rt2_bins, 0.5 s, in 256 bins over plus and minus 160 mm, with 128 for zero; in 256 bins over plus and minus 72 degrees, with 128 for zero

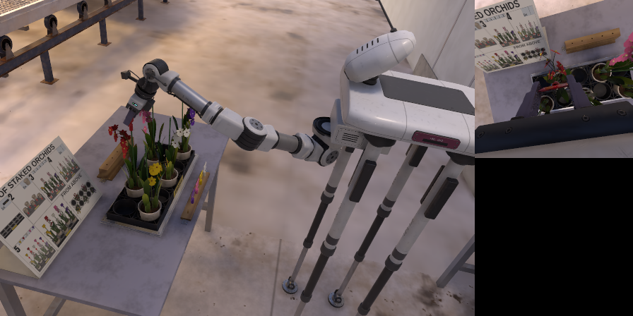R 947 162 392, 43 0 -90, 0 -100 0, 44. Base. Camera 448 1187 1107, 8 -79 -61, -97 -19 13

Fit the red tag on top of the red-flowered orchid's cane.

0 128 128 128 128 128 128 122 128 128 128
